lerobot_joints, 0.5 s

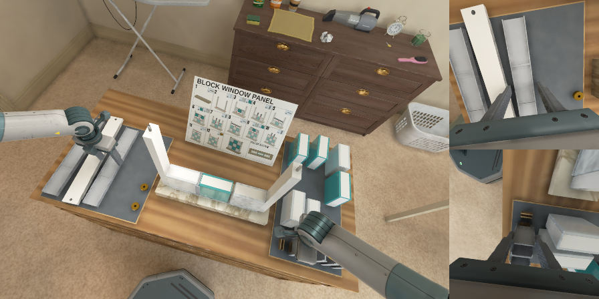R joints 100 29 -124 108 -98 71 -30, 583 -210 95, 8 -23 -97, 94 33 0, 56. L joints 96 83 -121 107 -97 65 -135, 443 564 56, 0 0 -100, 34 -94 0, 69. Torso joints 794. Base. Camera 339 33 878, 45 20 -87, 56 -82 10
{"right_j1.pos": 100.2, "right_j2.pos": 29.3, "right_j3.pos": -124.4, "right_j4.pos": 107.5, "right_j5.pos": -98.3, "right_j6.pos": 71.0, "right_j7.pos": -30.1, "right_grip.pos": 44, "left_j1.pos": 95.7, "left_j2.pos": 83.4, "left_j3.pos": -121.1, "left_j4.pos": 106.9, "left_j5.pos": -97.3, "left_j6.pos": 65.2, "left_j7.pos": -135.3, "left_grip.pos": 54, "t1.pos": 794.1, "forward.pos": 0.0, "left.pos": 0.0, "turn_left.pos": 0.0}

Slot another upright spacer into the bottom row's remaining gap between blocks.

{"right_j1.pos": 102.3, "right_j2.pos": 29.8, "right_j3.pos": -123.5, "right_j4.pos": 108.5, "right_j5.pos": -96.3, "right_j6.pos": 72.6, "right_j7.pos": -30.9, "right_grip.pos": 36, "left_j1.pos": 95.7, "left_j2.pos": 83.5, "left_j3.pos": -121.1, "left_j4.pos": 107.0, "left_j5.pos": -97.3, "left_j6.pos": 65.2, "left_j7.pos": -135.3, "left_grip.pos": 54, "t1.pos": 794.2, "forward.pos": 0.0, "left.pos": 0.1, "turn_left.pos": 0.0}
